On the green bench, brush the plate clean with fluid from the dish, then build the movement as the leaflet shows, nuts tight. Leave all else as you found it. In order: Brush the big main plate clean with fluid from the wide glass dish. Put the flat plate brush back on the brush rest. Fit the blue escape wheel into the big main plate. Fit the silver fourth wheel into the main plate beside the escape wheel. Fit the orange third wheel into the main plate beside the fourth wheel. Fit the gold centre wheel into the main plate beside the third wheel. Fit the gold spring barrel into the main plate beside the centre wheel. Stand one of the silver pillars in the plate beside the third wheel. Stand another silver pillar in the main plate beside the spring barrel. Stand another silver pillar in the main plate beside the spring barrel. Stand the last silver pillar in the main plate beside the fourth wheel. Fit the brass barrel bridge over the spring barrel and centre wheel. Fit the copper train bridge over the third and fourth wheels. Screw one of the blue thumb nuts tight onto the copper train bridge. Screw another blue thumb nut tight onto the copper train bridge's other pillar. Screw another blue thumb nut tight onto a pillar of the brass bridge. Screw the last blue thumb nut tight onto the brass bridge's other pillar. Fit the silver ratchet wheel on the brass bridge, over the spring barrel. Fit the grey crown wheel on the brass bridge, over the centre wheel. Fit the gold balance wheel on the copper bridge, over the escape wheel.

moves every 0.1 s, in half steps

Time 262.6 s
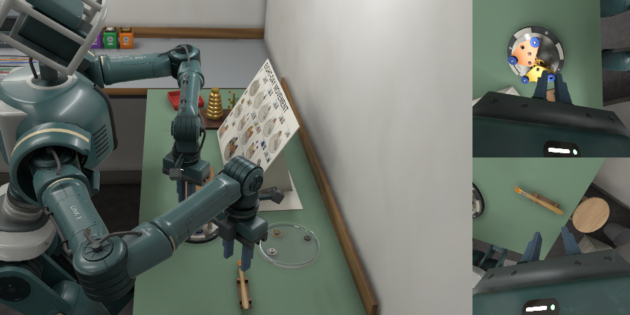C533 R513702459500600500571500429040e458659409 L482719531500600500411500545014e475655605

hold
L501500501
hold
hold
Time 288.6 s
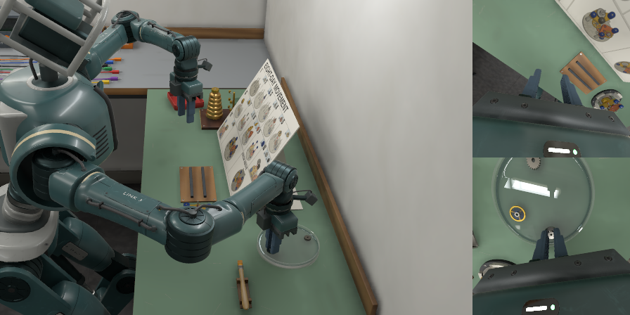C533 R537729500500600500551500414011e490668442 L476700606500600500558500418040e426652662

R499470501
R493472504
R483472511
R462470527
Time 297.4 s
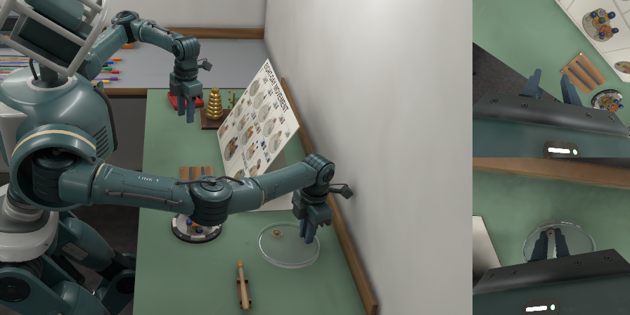C533 R560732513500600500543500410015e498671471 L476700606500600500558500418040e426653662

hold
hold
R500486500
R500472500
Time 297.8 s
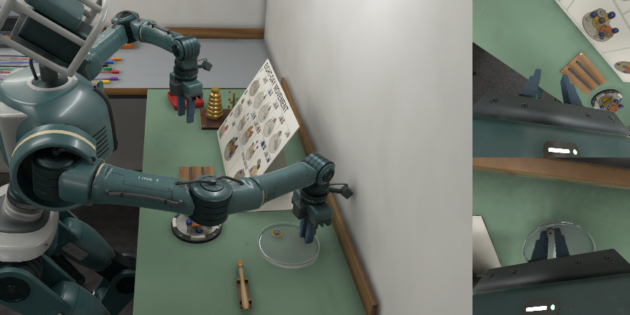C533 R560731513500600500543500410015e498670471 L476700606500600500558500418040e426653662

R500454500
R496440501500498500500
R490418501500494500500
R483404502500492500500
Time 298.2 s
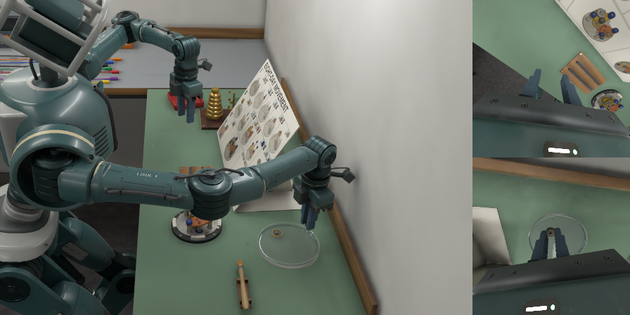C533 R559720513500600500544500410015e498664468 L476700606500600500558500418040e426653662

R467400506500486500500
R449406509499476501500
R429422511499466501500
R412444516500460500500
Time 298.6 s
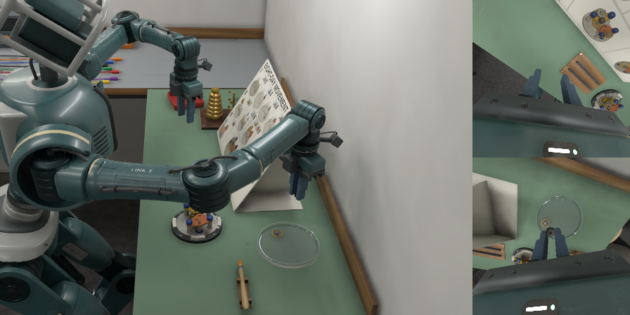C533 R548697515501600500560499420015e496655461 L476700606500600500558500418040e426653662

R400470519501454501500e486486453
R393490520500450503500
R390510520499450501500
R392526518499452501500
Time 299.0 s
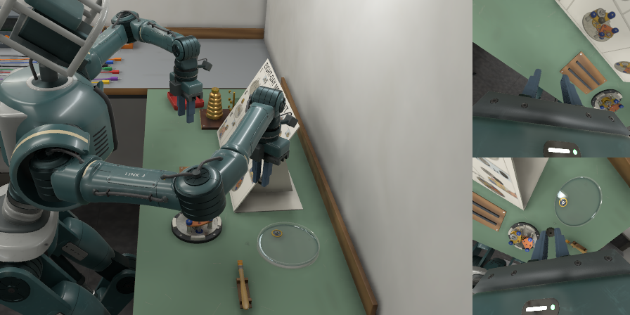C533 R528694519501600500582499442015e494653453 L476700606500600500558500418040e426652662

R395538519500452503500
R399546520501454501500
R403554519501456501500
R407560518500458503500
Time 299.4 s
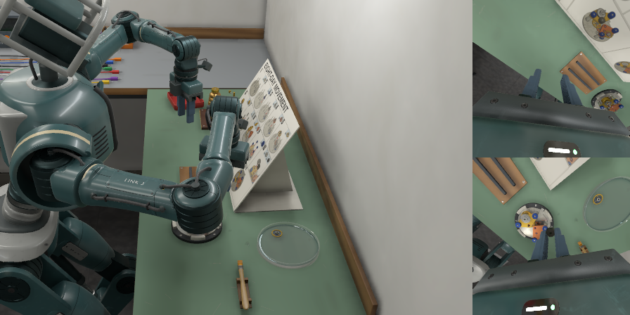C533 R502704523501600499598499478015e493658450 L476700606500600500558500418040e426653662

R420564517500464503500
R439564513500470500500
R463552507500482500500
R486534502
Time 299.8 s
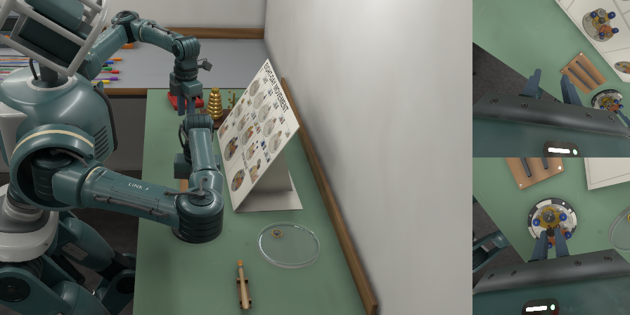C533 R489717526500600499600500500015e494665452 L476700606500600500558500418040e426652662

R497518500
R500508500
hold
hold
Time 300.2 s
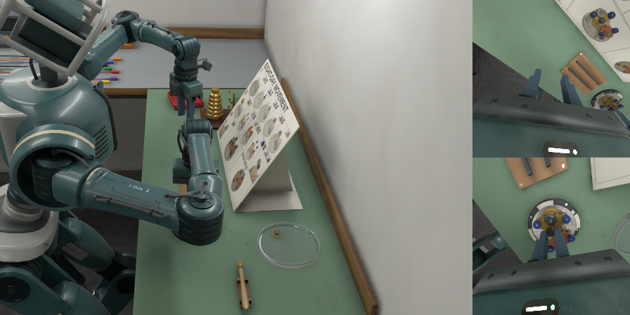C533 R488720526500600499600500501015e494666452 L476700606500600500558500418040e426652662

hold
hold
hold
R500500500
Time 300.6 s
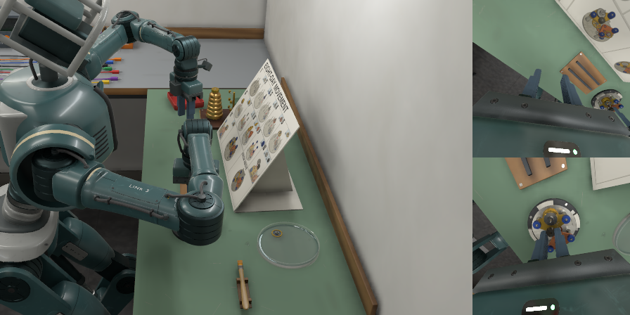C533 R488719526500600499600500500015e494666452 L476700606500600500558500418040e426652662

R500502500
R499506499
R499508496
R499510496
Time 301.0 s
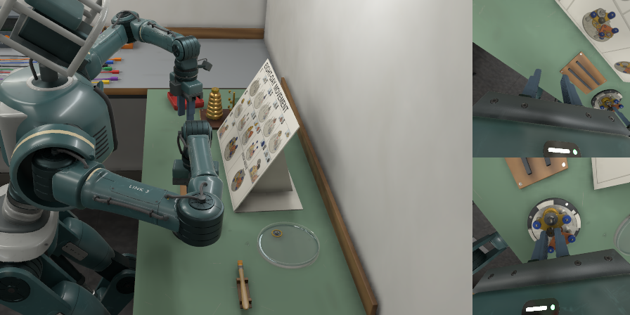C533 R488721526500600499600500500015e494667451 L476700606500600500558500418040e426652662

R501510499e500496500
R501510501
R500510503
R500508500
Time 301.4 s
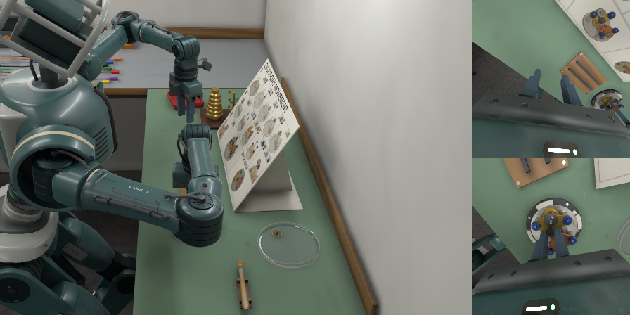C533 R488722526500600499600500500015e494667451 L476700606500600500558500418040e426653662

hold
R500502500
hold
hold
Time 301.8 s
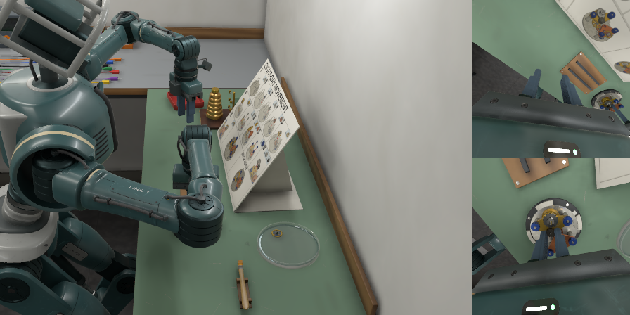C533 R488723526500600499600500500015e494667451 L476700606500600500558500418040e426653662

R500500500500500500510
R500500500500500500508
hold
hold
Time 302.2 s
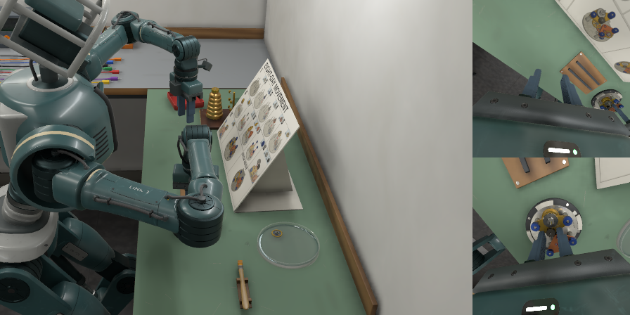C533 R488723526500600499600500500023e494667451 L476700606500600500558500418040e426653662

R500494500
R500482500
R500476500
R501478499
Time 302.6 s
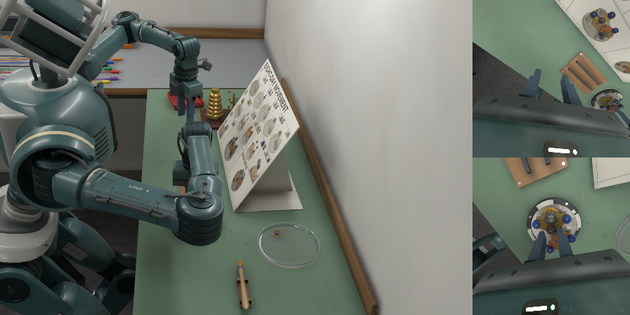C533 R488720526500600499600500500023e494666451 L476700606500600500558500418040e426653662

R506480497500506500500
R511486498500514500500
R516490496500520500500
R519492494500526500500
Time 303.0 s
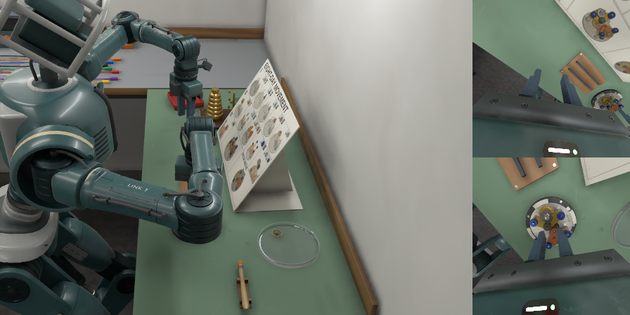C533 R490717525500600499600500491023e494664450 L476700606500600500558500418040e426653662

R523494492500532500500
R529496490500536500500
R533496489500540500516
R537498487500546500500
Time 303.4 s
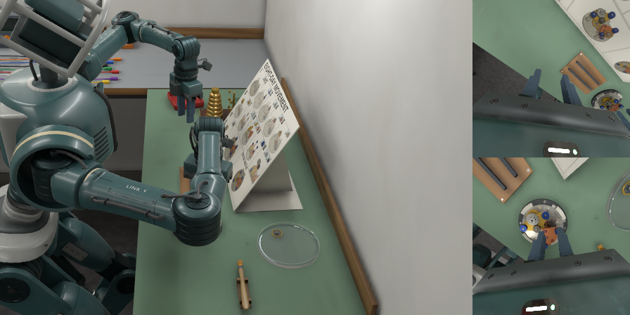C533 R495716523500600499595500468023e493664448 L476700606500600500558500418040e426653662

R542500486500552500500
R547500483500560500500
R550500481500564500500
R555502479500568500500
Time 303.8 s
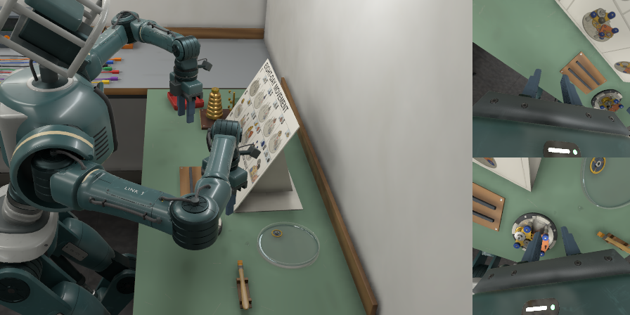C533 R507716519499600500569500427039e492664446 L476700606500600500558500418040e426653662

R554504482500568500500
R553506484500568500500
R553506484500570500500e500496500
R553508486500568500500
